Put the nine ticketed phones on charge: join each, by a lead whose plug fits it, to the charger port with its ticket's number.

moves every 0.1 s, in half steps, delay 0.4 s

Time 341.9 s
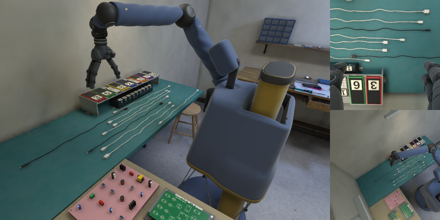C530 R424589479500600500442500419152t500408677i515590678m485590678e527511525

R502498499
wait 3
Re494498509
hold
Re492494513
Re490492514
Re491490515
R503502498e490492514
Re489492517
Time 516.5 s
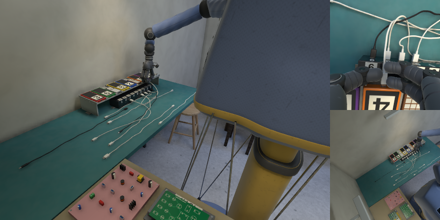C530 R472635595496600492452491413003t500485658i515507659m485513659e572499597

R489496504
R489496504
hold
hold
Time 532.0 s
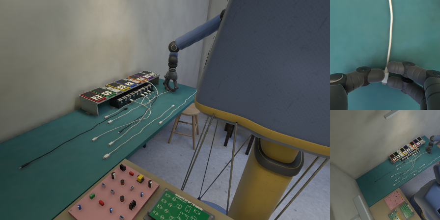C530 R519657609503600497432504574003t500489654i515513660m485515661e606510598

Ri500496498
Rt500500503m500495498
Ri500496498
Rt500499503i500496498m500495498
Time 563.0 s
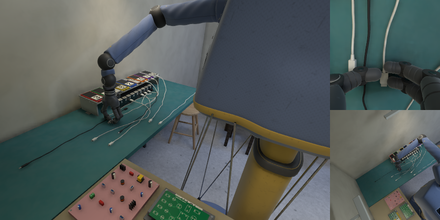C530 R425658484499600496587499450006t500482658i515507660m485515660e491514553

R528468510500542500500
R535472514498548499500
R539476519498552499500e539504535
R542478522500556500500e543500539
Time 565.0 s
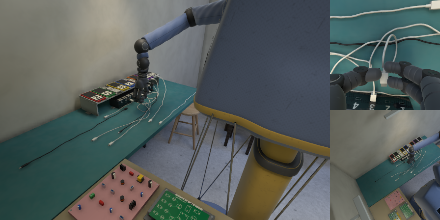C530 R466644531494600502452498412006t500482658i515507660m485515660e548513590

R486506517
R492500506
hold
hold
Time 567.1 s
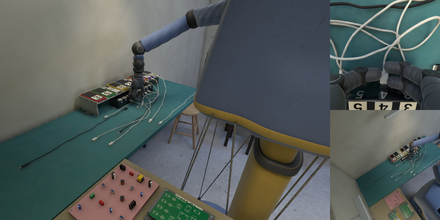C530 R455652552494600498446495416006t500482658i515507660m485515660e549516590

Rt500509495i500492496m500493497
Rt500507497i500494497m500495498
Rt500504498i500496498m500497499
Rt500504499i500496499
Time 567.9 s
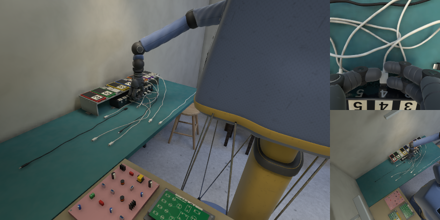C530 R455653552494600498446495416006t500482659i515507660m485514660e548516590

R488498505
R491498505t500505498i500494496
hold
hold
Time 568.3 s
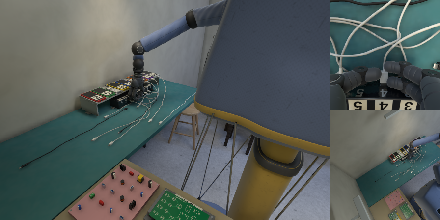C530 R454652552494600498446495416006t500482659i515508662m485514659e548516590

Rt500505497i500499499m500495499
hold
hold
Rt500506496i500498499m500494498
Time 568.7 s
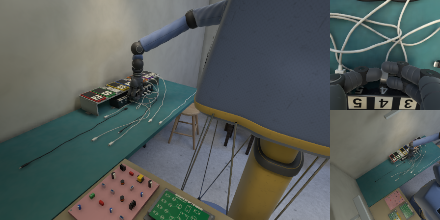C530 R454652553494600498447495415003t500483659i515503659m485514659e548516590

Rt500508496i500497499m500493498
hold
R496498502t500509495i500498499m500492497
R497498500i500498499
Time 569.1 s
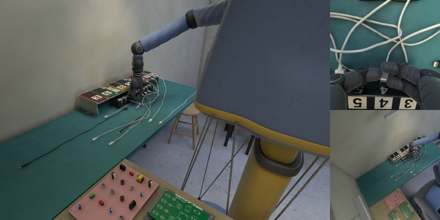C530 R454652553494600498448495415002t500483659i515502658m485514659e548516590

R500498497t500510494i500497499m500490496
R504496495
R505494494t500511494m500489496
R505492494i500497499m500488495
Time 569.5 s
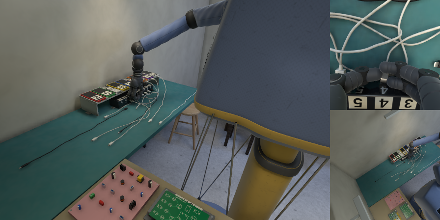C530 R454652553494600498447495415001t500484659i515499657m485515660e548516590

R504494495i500498499
Rt500509495
hold
Rm500486493
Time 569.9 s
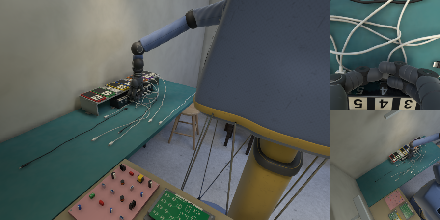C530 R454652552494600498447495416000t500485659i515498657m485515661e548516590

R501492496
R501482496
R502472488500496500500e499486502
R504464477501490498500e490478500
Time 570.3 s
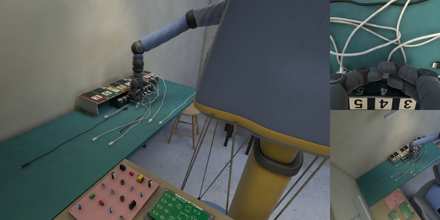C530 R455652552494600498446495416000t500485659i515498657m485516662e548516590

R499462460500480497500i500497499m500486492
R495464444500472497500
R492474431501464496500
R490486421499456494500
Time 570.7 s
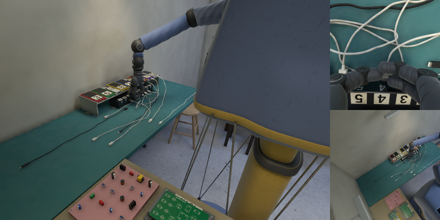C530 R455647550495600498449496414000t500485659i515498657m485515662e548512590

R488496417499452494500e435494472
R487504419502452494500e429496467
R487510419502452494500m500485491e427502463
R489518419501452496500
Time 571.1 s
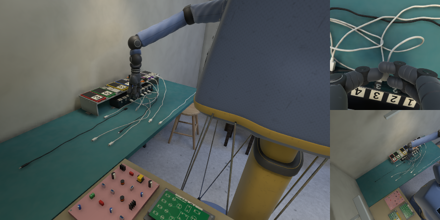C530 R453642536498600497474497403000t500485659i515497657m485515662e539510587

R489524426503456497500
R491530436503462497500
R494534448501468498500
R497536463501476498500
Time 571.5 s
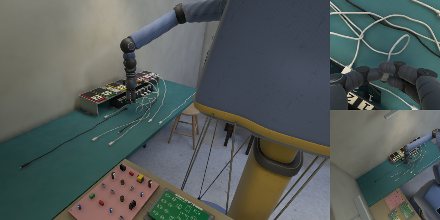C530 R451644520502600498507498400000t500485659i515497657m485515662e527509581

R499530479501484498500
R500522490500490500500
R501512496
hold
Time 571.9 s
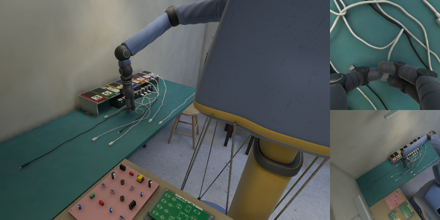C530 R449651508505600501534499406000t500485660i515497657m485515662e514513573

R500498497
hold
Rt500509495
Rt500504498i500499499m500493496
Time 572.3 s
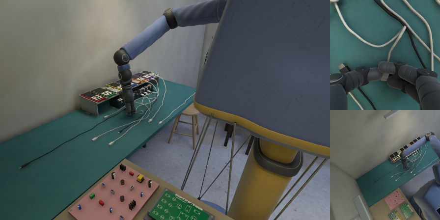C530 R449656506505600501540499408000t500485660i515497657m485515661e511516570

Rt500499500i500501500m500500501
Rt500498500i500502500m500502500
Rt500497500i500503500m500504500
Rt500496500i500505501m500505500
Rt500493499i500520502m500508499
Rt500496499i500524502m500504499
Ri500524501m500501499
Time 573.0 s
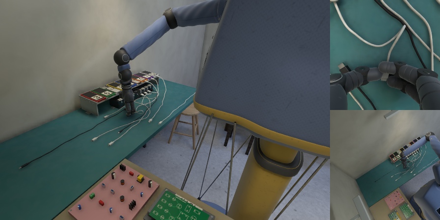C530 R449656506505600501540499408001t500483660i515498657m485516662e511516570

Ri500518501
Ri500504501
Ri500496501
Ri500493501
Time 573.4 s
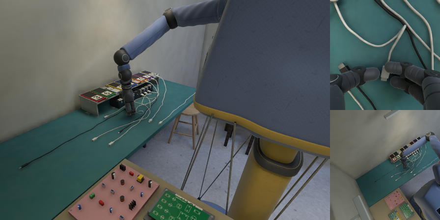C530 R449656506505600501540499408017t500478659i515513659m485522661e511516570

Ri500495500
hold
hold
R500498497502498494500e483494489
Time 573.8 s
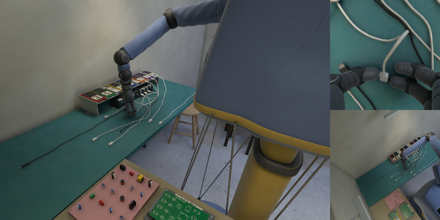C530 R449656506505600501540499408023t500478659i515526660m485521661e511516570

R500496497505498488500
R498494499508498481500
R500492497509496474500
R498490496510494469500e422490431
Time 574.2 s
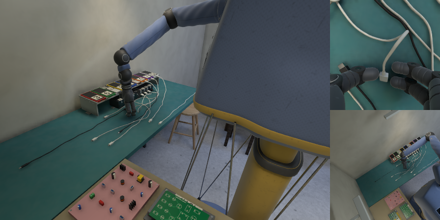C530 R449656506506600502540499409021t500478659i515521660m485521661e510516569

R497492497511494468500e408476413
R497490497511494468500e410474408
R497490497509496471500e422474409
R497492500506498477500e436482421
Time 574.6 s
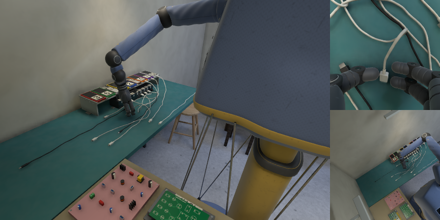C530 R449655506521598507542497409021t500478659i515521660m485521661e501515562

R498494499506498484500e456492440
R501496498504498493500
hold
hold
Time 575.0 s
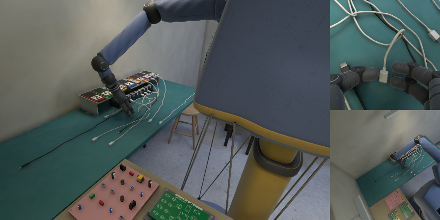C530 R448653506542590514544493411021t500478659i515521660m485521661e484509544

hold
hold
Ri500499500m500499500
R500496497t500500499m500499499
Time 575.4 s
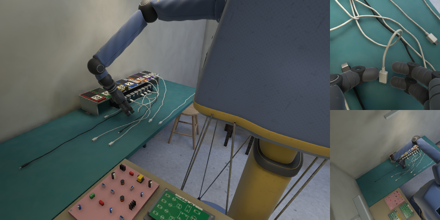C530 R449653507546587515545492411021t500478659i515521660m485521661e478507537

R498496496t500503498i500497499m500496498
Rt500501500i500499500m500499500
Rt500504499i500497499m500496499
R501498498t500502501i500498501m500499501
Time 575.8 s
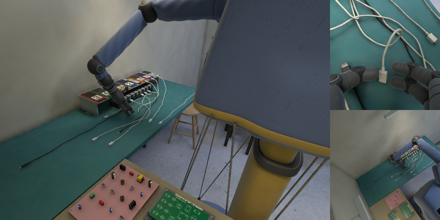C530 R448653506546587516545492411020t500478659i515521660m485521660e478507537

Rt500502499i500498499m500498499
Rt500499501i500500501m500501501
Rt500502499i500498499m500497499
Rt500500501i500500501m500500501
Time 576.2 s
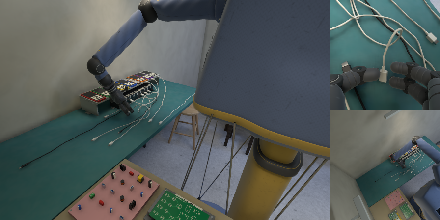C530 R448653506546587516545492411015t500480658i515518659m485518659e478507537

hold
hold
hold
Rt500501500i500499500m500499500
